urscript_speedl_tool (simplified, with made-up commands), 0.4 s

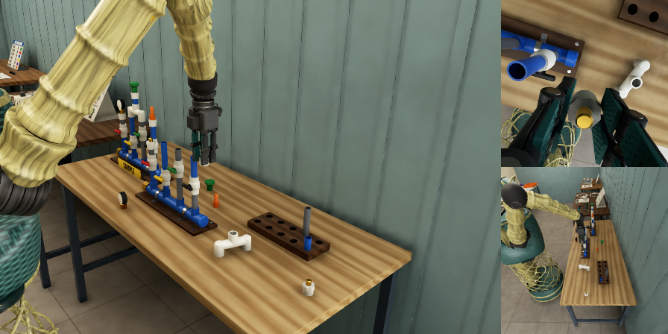R -128 447 1225, 1 100 0, 67 0 -74, 29. Base. Camera 720, 1 36 93, 100 -3 0

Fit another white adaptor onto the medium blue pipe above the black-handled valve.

speedl(in_tool([0.042, -0.159, -0.069, 0.00, 0.00, 0.00]), a=5)
rq_move(255)
set_base([0.000, 0.000, 0.000])
